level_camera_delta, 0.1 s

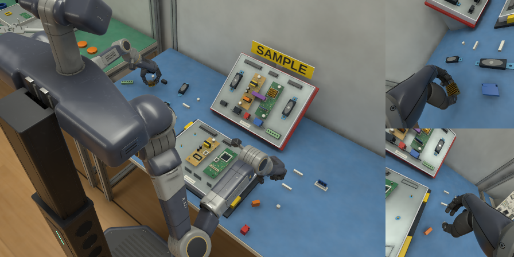R 265 1025 728, 0 100 0, 80 0 60, 25, tips 15 27 124, 24 67 125, 6 67 125, -10 40 66, -21 39 59. L -194 1113 1357, 0 100 0, -96 0 -27, 27, tips 15 -26 124, 24 -68 125, 6 -67 125, -10 -41 57, -21 -40 52. Base. Camera 1978, 1 73 68, 100 -1 0

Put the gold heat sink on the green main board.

Rt500500501l499500500 L518464474500507500485t501482495i499509498m500510497r500500500l500499499 B500500500
